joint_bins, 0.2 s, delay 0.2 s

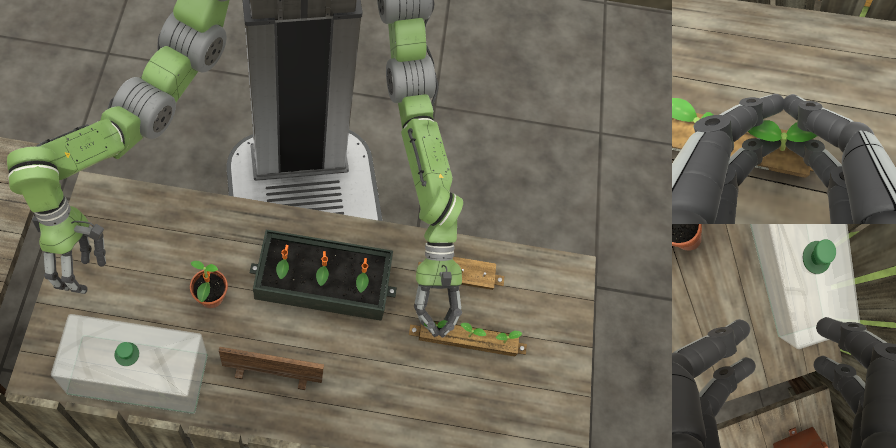R joints 39 29 38 59 142 147 118, 577 -491 253, 37 14 -92, 85 -45 27, 53, tips 18 -35 147, 18 34 147, -18 34 147, -18 -34 147. L joints 3 -8 43 57 24 -44 86, 696 197 61, 81 -9 -57, -11 -99 0, 0, tips 18 6 147, 18 -7 147, -18 -9 148, -18 9 148. Torso joints 781. Base. Camera 1272 -168 1817, -43 9 -90, 12 99 4

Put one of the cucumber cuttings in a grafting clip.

128 128 128 128 128 128 128 108 128 128 128 128 128 128 128 128 128 128 128 128 128 127 130 129 128 125 130 1 128 128 128 128 128 128 128 128 128 128 128 128 128 128 128 128
